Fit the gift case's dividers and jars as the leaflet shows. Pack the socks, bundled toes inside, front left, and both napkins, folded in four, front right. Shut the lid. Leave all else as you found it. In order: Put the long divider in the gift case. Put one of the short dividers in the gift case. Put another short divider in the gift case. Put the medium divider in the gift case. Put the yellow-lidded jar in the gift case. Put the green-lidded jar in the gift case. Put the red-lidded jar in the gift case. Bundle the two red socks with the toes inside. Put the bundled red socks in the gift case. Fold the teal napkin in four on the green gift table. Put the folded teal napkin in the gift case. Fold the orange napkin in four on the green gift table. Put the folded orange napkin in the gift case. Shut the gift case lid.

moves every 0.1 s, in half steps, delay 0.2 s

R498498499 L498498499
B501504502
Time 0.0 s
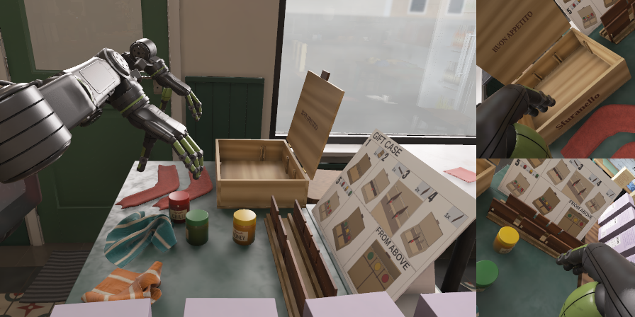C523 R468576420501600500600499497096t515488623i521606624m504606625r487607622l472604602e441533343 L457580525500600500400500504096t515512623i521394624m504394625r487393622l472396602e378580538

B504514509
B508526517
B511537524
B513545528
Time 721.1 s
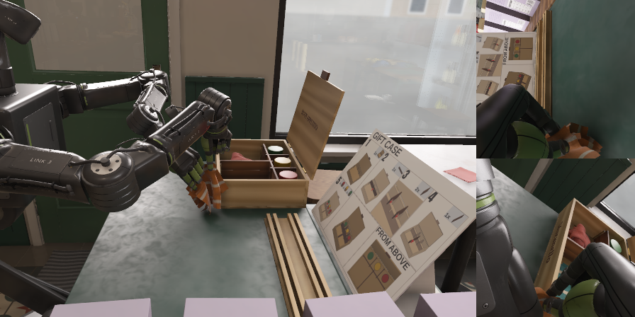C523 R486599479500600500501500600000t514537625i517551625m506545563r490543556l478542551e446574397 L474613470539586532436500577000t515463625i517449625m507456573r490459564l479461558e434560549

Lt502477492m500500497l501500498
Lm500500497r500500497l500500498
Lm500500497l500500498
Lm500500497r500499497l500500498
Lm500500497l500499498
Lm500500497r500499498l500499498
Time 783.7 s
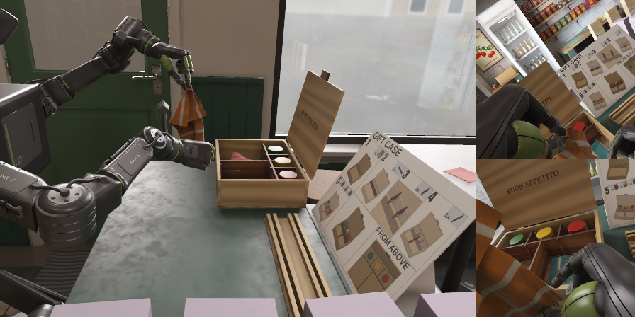C523 R478599497505553585600500494012t515528624i515567625m506543574r490540566l479539559e430585384 L466551504539591483411542517000t513458624i518445627m506455563r490457556l478458551e392544581

Rt500504500i500496500
Rt500504500i501496500
Rt500504500i501495500
Rt500504500
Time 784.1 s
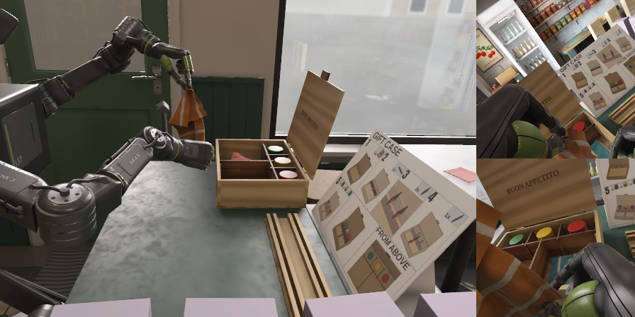C523 R478599497505553585600500494005t515533624i515562625m506543574r490540566l479539559e430585384 L466551504539591483411542517000t513458624i518445627m506455563r490457556l478458551e392544581

Rt500504500i500495500
Rt500504500i500496500
Rt499504500i500495500
Rt500505500i501495500
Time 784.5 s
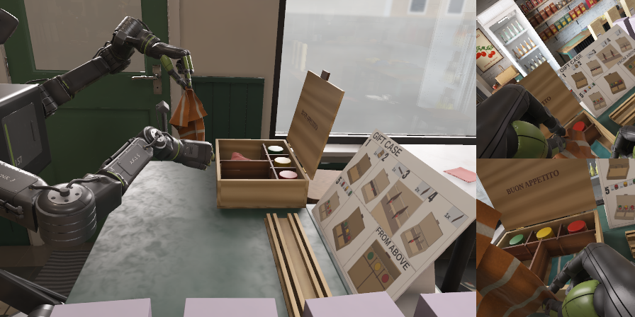C523 R478599497505553585600500494000t515538624i516557626m506543574r490540566l479539559e430585384 L466551504539591483411542517000t513458624i518445627m506455563r490457556l478458551e392544581

Rt500505500i501495500
Rt500506500i501493499
Rt500507499i501492498
Rt500509497i501490497m500500499r500500499
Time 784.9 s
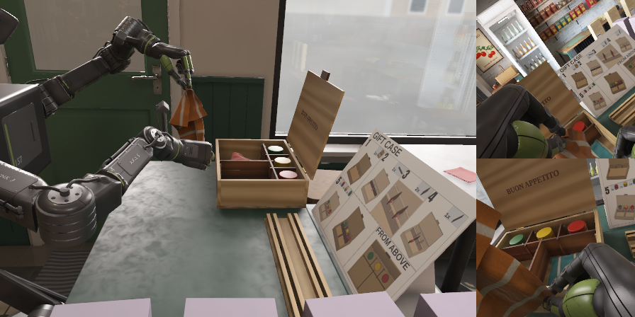C523 R478599497505553585600500494000t515540626i516554626m506543574r490540566l479539559e430585384 L466551504539591483411542517000t513458624i518445627m506455563r490457556l478458551e392544581

Rt502517494i503482494m500500497r500500497l500500498
Rt502523491i504477490l500500497
Rm500500497r500500497
Rm500500497r500500497l501500497
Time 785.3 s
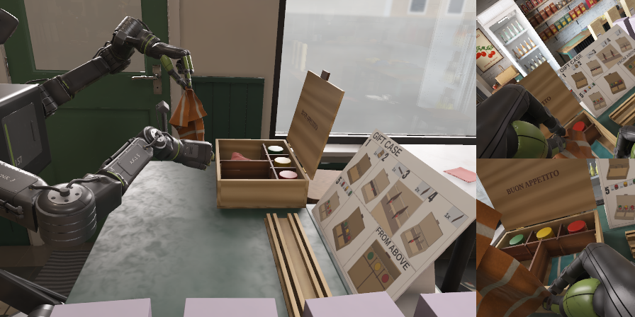C523 R478599497505553585600500494000t515540626i517553626m506543572r490540564l479539558e430585384 L466551504539591483411542517000t513458624i518445627m506455563r490457556l478458551e392544581

Rm500500497r500500497
Rm500500497r500500497l501501498
Rm500500497r500500497l500500498
Rm500500497l500500498
Rm500500497r499501498l500500498
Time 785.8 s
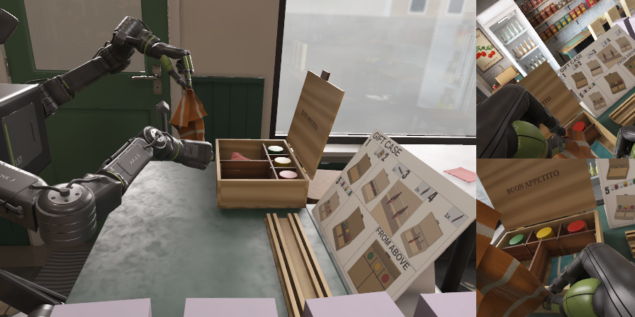C523 R478599497505553585600500494000t515540626i517553626m506543568r491540560l480540554e430585384 L466551504539591483411542517000t513458624i518445627m506455563r490457556l478458551e392544581

Rm500500497
Rm500501498r500501499l500501499
Rr500501499
Rm500501499r500501499l500501499
Rl500501499
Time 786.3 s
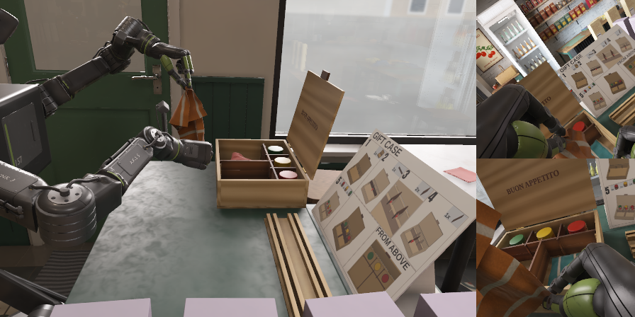C523 R478599497505553585600500494000t515540626i517553626m506544564r490540558l479540552e430585384 L466551504539591483411542517000t513458624i518445627m506455563r490457556l478458551e392544581

Rr499501499
hold
Rr500502499
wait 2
R495496492498500499500 L494498498
R491494485496498499500 L491498499502502501500
R486494474491494499500 L484500499502504504500
R481492466488490497500e492468471 L478502497503504507500
R476490460484488495500e487460461 L476506496505504508500
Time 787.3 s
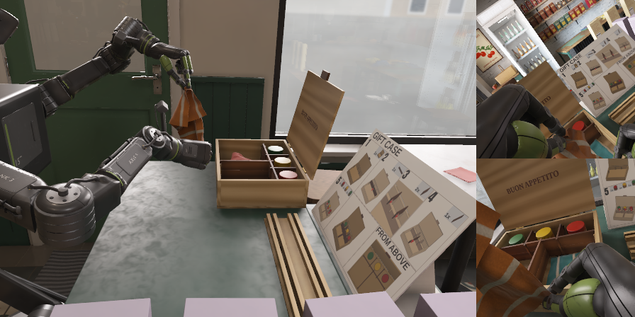C523 R478599496505554584600500495000t515540626i517553626m506545563r490543556l478541551e430584383 L465551505538591484411541518000t513458624i518445627m506455563r490457556l478458551e391544581

R473490456483488496500 L473510497506504509500
R472490455483488496500 L473514497506504509500
R472492455481488497500 L476516496505506508500
R473490456481488497500 L476518496505506508500
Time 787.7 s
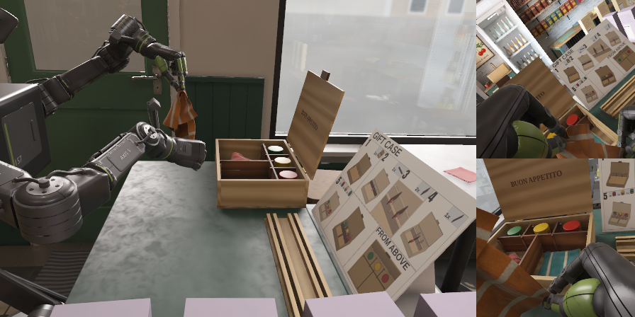C523 R473597487500563577600496503000t515540626i517553626m506545563r490543556l478541551e427576375 L460553505533593485409535522000t513458624i518445627m506455563r490457556l478458551e390544582

R472490458483486496500 L475520498506506509500
R470490459483486496500 L475524498505506510500
R469490456482488495500 L476526496503504509500
R469488456482488495500 L476532496505504508500
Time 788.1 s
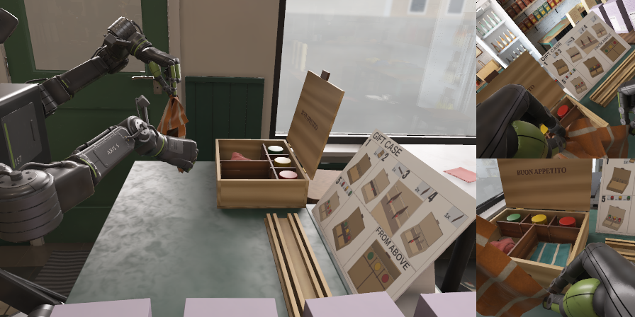C523 R467596477495573568599495513000t515540626i517553626m506545563r490543556l478541551e423570367 L455557504526596488408529527000t513458624i518445627m506455563r490457556l478458551e390544583

R468488458482488498500 L477538495506506509500
R467490459482486498500 L477542495506506509500
R467490459482486495500e475476476 L477546495505506508500
R469492463482488495500 L477546495503504509500e497510505
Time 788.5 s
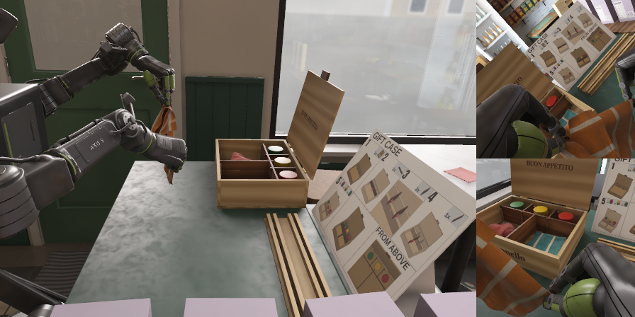C523 R460595467492582557597494522000t515540626i517553626m506545563r490543556l478541551e417565361 L450565504519598491408521532000t513458624i518445627m506455563r490457556l478458551e389546584

R470494466483488496500 L478544493503504509500e499506502
R470494469483488496500 L479542491505506508500
R469498470483490496500 L479544491505506508500
R471500471483490496500 L480544490505504508500
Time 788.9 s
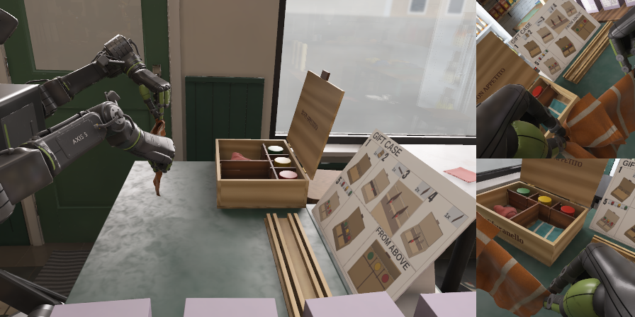C523 R453594458490589544594494533000t515541626i517553626m506545563r490543556l478541551e412561355 L445575503512599493408514536000t513458624i518445627m506455563r490457556l478458551e389549585

R471502474485488497500 L480544487505504508500
R470502476485488497500 L480544482506504506500
R471504479485490497500 L480544482506504506500
R473504483485490497500 L484540485503504507500
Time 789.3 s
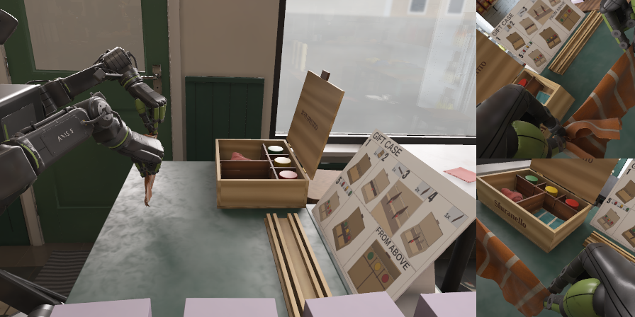C523 R447594452490594532591496541000t515541626i517553626m506545563r490543556l478541551e408560352 L441586500506600496409507540000t513458624i518445627m506455563r490457556l478458551e391551584

R477504485488492497500 L485536486503504507500
R483504489491494499500 L488526490
R488502492494496498500 L491516492502502501500
R492500497
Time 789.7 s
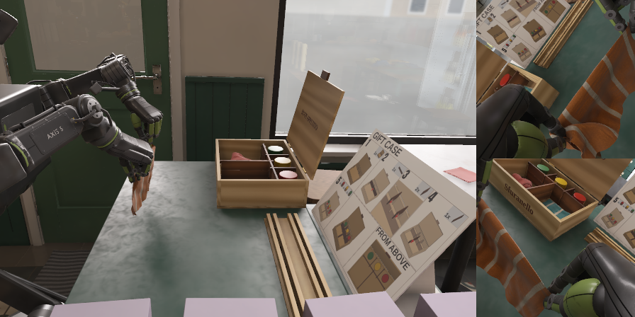C523 R442596447490597521588499547000t514541626i517553626m506545563r490543556l478541551e406559351 L437595497501600499410501543000t513458624i518445627m506455563r490457556l478458551e395554582

L497500501
hold
hold
hold
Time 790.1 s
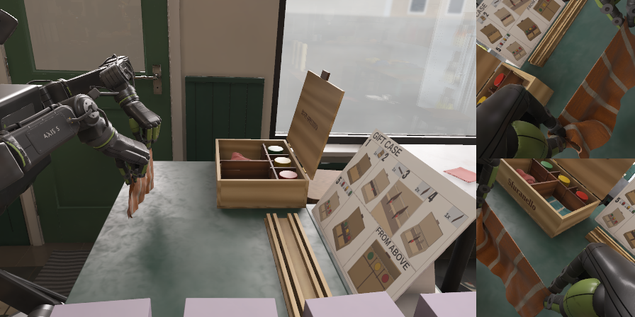C523 R440596446490598518587500549000t514541626i517553626m506545563r490543556l478541551e406559350 L436597496501600500410501544000t513458624i518445627m506455563r490457556l478458551e396554582

hold
hold
R497498501
hold
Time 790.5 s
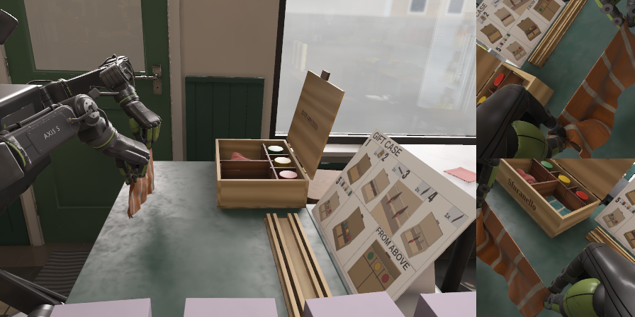C523 R440596446490598518587500549000t514541626i517553626m506545563r490543556l478541551e406559350 L436597496501600500410501544000t513458624i518445627m506455563r490457556l478458551e395554582

hold
hold
hold
hold
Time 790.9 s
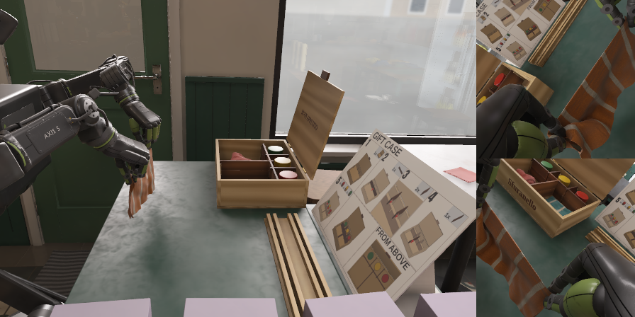C523 R440596446490598518587500549000t514541626i517553626m506545563r490543556l478541551e406559351 L436597496501600500410501544000t513458624i518445627m506455563r490457556l478458551e395554582

hold
hold
hold
hold
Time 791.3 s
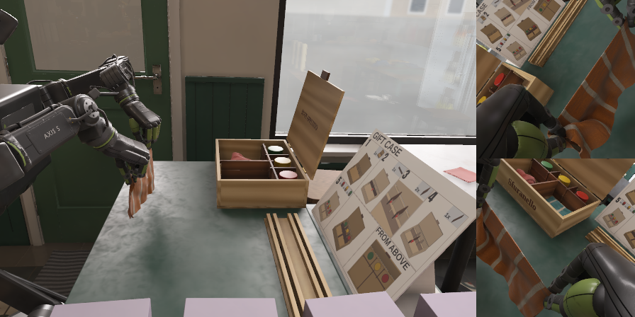C523 R440596446490598518587500549000t514541626i517553626m506545563r490543556l478541551e406559351 L436597496501600500410501544000t513458624i518445627m506455563r490457556l478458551e395554582

hold
L497500501499504502500
R497500501 L497500501499508502500e494500506
R497502501 L496500502499516502500e489502510
R496502499 L496500502497522501500
